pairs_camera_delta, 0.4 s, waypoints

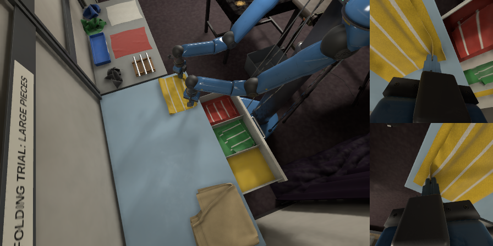R -31 -335 1246, 4 41 91, -49 81 -34, 3. L 46 -130 1151, 4 41 91, 93 32 -18, 2. Base. Camera 1826, -4 -41 -91

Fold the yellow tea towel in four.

R: position x=+1 y=-1 z=+3 grip=+21 | L: position x=+1 y=+2 z=+2 grip=+22 | base forward=+0 left=+0 turn_left=+0.0
